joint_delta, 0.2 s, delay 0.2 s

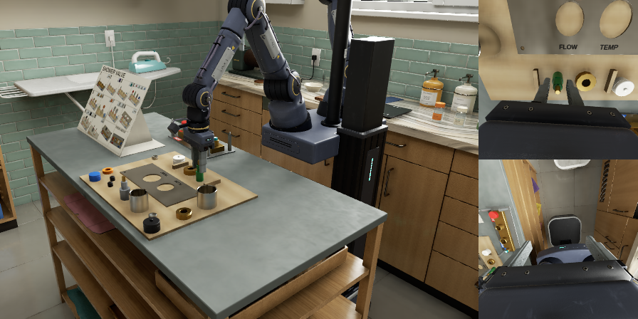R joints -50 31 0 74 -13 90 51, 370 70 346, 0 0 -100, 0 -100 0, 110. L joints 107 18 12 102 -2 40 -10, 15 609 56, 1 0 -100, 100 -9 1, 33. Torso joints 561. Base. Camera -947 1272 563, 70 -60 -38, -65 -76 1

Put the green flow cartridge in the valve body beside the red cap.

L499500500499499501501475 B500500500
